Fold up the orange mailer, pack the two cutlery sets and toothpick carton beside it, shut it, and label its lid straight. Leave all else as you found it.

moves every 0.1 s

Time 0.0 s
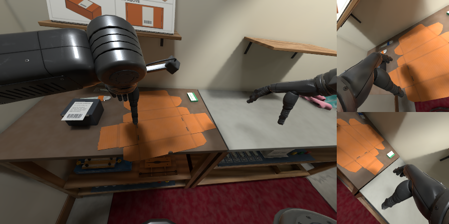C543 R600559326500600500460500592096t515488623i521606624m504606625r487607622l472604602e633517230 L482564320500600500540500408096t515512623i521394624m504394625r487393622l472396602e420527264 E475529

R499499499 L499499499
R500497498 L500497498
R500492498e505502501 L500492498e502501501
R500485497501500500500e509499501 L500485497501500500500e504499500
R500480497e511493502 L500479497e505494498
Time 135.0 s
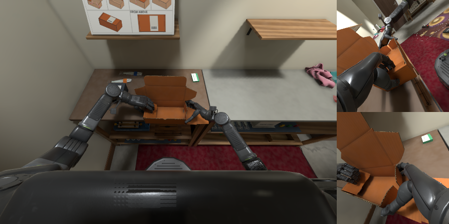C559 R531652341412547497500505600096t514475615i521622614m504621616r488616616l472613596e596624243 L473650340525597499403525503037t515478625i521427625m504425626r488428621l472425609e411612274 E500558

L501517500501500518500t500498500i500501500m500501500r500503500l500504500
L502517500501500517500t500491498i500503499m500502499r500504500l500505500
L501513500501500513500
R499499500 L499507500500500507500i500504500r500501500
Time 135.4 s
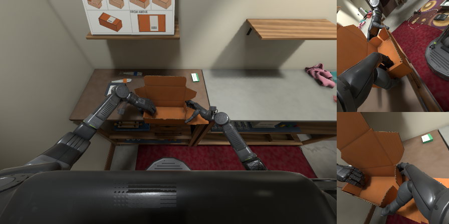C559 R531652341412547497500505600096t515475615i521622614m504621616r488616616l472613596e596624243 L473657340502600500400502503030t515474624i521429624m504428625r488431621l472430609e412611277 E500558

R498499500 L498502500t501494499m500502500r500501500
R497500500 L497500500t501494499i500503500
R497500500 L498500500500500500500t501493499i500504499m500502500l500501500
L499500499t501492499i500506499m500502500r500501500l500502500
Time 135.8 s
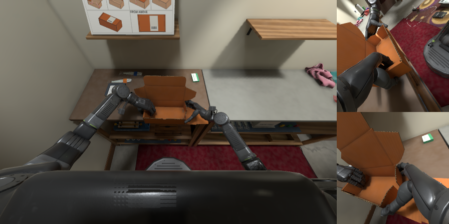C559 R530652341412547497500505600096t514475615i521622614m504621616r488616616l472613596e596624243 L472657340500600500400500503026t515471623i521431625m504429625r488431621l472430609e412611278 E500558

Lt501491498i500506499m500503499r500502500
Lt501489497i500507498m500503499
Lt501488497i500508498m500504499r500502499l500501500
Lt501487496r500503499
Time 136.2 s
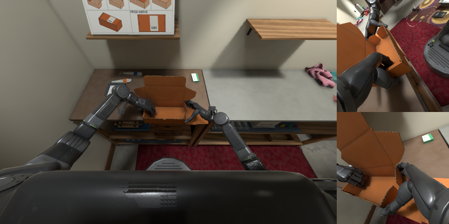C559 R530652341412547497499505600096t514475615i521622614m504621616r488616616l472613596e596624243 L472657340500600500400500503024t515471623i521432625m504431625r488432621l472432609e412611277 E500558

Lt501486496i499508498
Lt501484495i499508498
Lt502484495i500509498m500503499l501501500
Lt502483495m500504499
R499499500 Lt502482495i500510498
Lt502480494i499511498
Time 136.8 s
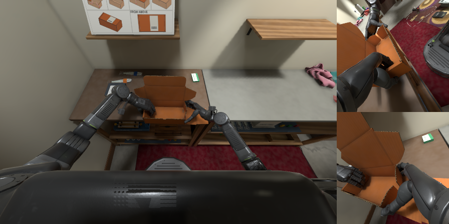C559 R530652341412547497499505600096t514475615i521622614m504621616r488616616l472613596e596624243 L472657340500600500400500503023t515470623i521433625m504432624r488433621l473433609e412611277 E500558

Lt502479493i499512497m500505499
Lt503478493r500502500
Lt503477492i500513496r500503500
Lt503476491m500505498
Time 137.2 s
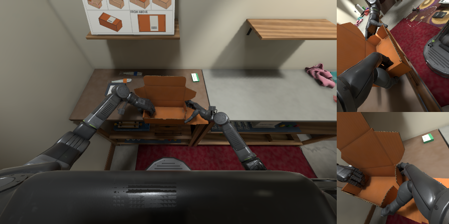C559 R530652341412547497499505600096t514475615i521622614m504621616r488616616l472613596e596624244 L472657340500600500400500503022t515470624i521433625m504432625r488433621l473433609e412611277 E500558

Lt503475491i500513496r500504499
L501500500t503474490i500513496m501505498
Lt503473489i499515495m501506498r500504499l500502500
Lt503473489m500506499
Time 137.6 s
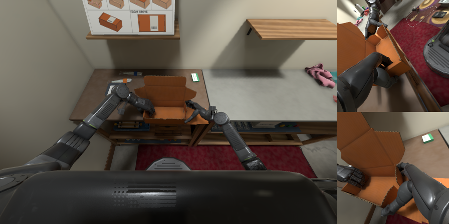C559 R530652341412547497499505600096t514475615i521622614m504621616r488616616l472613596e596624244 L472658340500600500400500503016t515466623i521436624m504435624r488436621l473434609e412611277 E500558

Rt501498499r500501500 Lt503473489i499515496m500506499r500503499l500502500
Lt503474489i500514496m500505499r500503499
Lt503474488i500515495m500506498r500502500l500502500
Lt503475489i500514495m500506499l500503500
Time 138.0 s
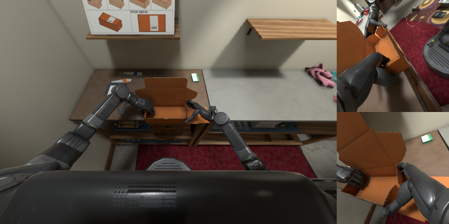C559 R531652341412547498500505600096t514475615i521622614m504622616r487618615l472613596e596624243 L471658340499600500400499503004t516460621i521441624m504440623r488439620l473436609e412611277 E500558

Li499515494m500505498r500501500l500503500
L503497500t502474488i499516494m500506498r500502500l500503500
L503497500
L504496500
L504495500r500502500
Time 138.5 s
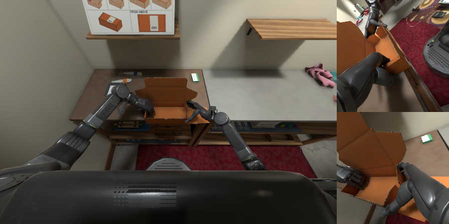C559 R531652341412547498500505600096t514475615i521622613m504622616r487618615l472613596e596624243 L472658340499600499400499503004t516460622i521442624m504441624r487441620l473440609e412611277 E500558

hold
L503495501
L502494501i499515494r501503499
L502494501
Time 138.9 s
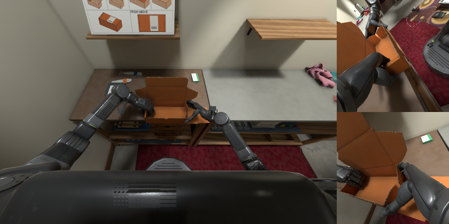C559 R531652341412547498500505600096t514475615i520622613m504622615r487618615l472613596e596624243 L472657340499600499400499503004t516460623i521442624m504441624r488441621l473440609e412610277 E500558

L502495500
L502495500
L502494500
hold
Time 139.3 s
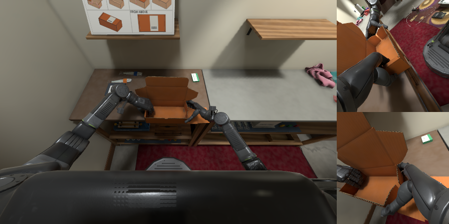C559 R531651341412547498500505600096t514475615i520622613m504622615r487618615l472613596e596624243 L471655340499600499400499503004t516460623i520442624m504441624r488441621l473440609e411610277 E500558

L503495501t502474487m501506497
L503494501
L502494501
L502494500
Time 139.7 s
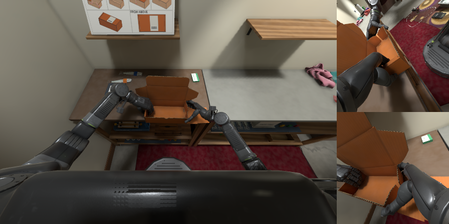C559 R531651341412547498500505600096t514475615i520622613m504622615r487618615l472613596e596624243 L471654340499600499400499503004t516460623i520442624m505441624r488441621l473440609e411610278 E500558

L502495500
L502495501
L502495501
hold
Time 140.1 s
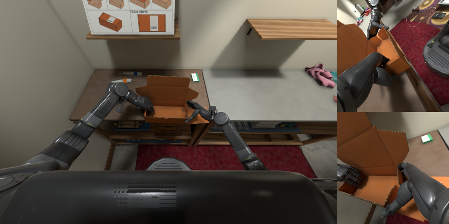C559 R531651341412547498500505600096t513473614i520622613m504622616r487618615l472613596e596624243 L471653340499600499400499504004t516460622i520442624m505441624r488441621l473440609e411610278 E500558

Lt501475488m500507496r500503499
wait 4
L502499500t501478490i500512495m500506497
L502501500t499486495i500508497m500504498r500502499
L502503501t499491497i501505498m500502498
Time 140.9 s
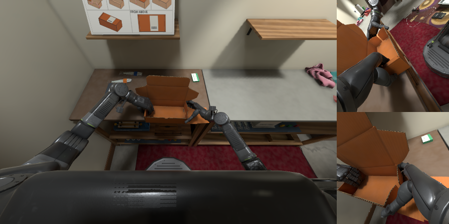C559 R530652341412547498500505600096t513473614i520622613m504622616r487618615l472613596e596624243 L471654340499600499400499504004t515461623i520442624m504441624r488441621l473440609e411610278 E500558

L502503501t499494498i501503499m500501499r500501499
Rt502500500 L501503500t499495498i500502499
L501503500t499496499i500501500m501500500r500499500
L500503500t499497499
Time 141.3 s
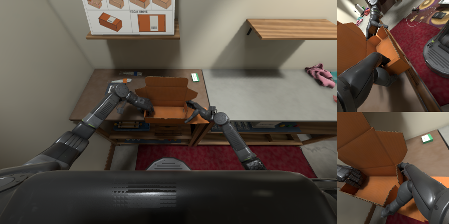C559 R530652341412547498500505600096t514473614i521622613m504622616r487618615l472613596e596624243 L471656340500600499400500503006t515463623i521441624m504441623r488441620l473440609e411610277 E500558

L500503501t499497499i500500499m500499500r500498501
L500503500t499496499i500501500m499499502l500501500
L501503500
L501504500i500501500
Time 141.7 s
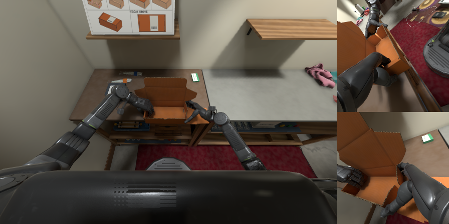C559 R530652341412547498500505600096t515473614i521622614m504621616r487618615l472613596e596624243 L471657340500600500400500503008t515463624i521441625m504440625r488440621l473441609e412611277 E500558

L500504500t500496499l500501500
L500503500
hold
hold
hold
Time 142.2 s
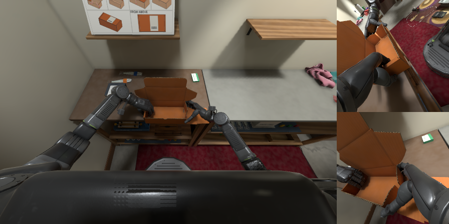C559 R530652341412547498500505600096t515473614i521622614m504621616r487618615l472613596e596624243 L471659340500600500400500503008t514463624i521441625m504440625r488440621l472442609e412611277 E500558

Lt501493498i500502499m500501499
Lt502489497i500504499m500502499r500501500
L501501500500500502500
L502501500500500504500i499504499
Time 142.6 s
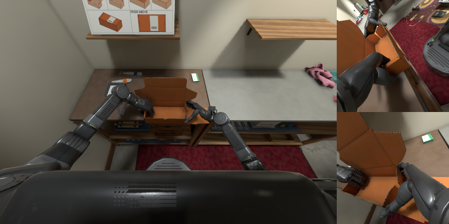C559 R530652341412547498500505600096t515473614i521622614m504621616r487618615l472613596e596624243 L471659340498600500400498503006t515462624i521442625m504441624r488440621l473442609e412611277 E500558

L502501499500500505500t502490497i499505499r500501500l500501500
L502501499500500505500
L502501499500500505500m500502499
L502502499500500505500r500501500
